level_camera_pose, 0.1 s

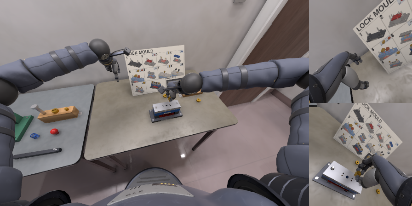R 89 426 388, -1 100 5, -24 -5 97, 10, tips 16 34 123, 24 61 125, 5 57 124, -10 42 56, -22 42 51. L -222 372 520, 0 100 0, 24 1 -97, 67, tips 15 -6 124, 24 -88 125, 7 -88 125, -10 -40 66, -22 -39 60. Camera 565, 0 77 63, 100 0 0
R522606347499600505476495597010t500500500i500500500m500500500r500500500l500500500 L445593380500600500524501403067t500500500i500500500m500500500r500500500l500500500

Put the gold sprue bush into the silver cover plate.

R518609343499600504476496597000t500525489i497483493m500488493
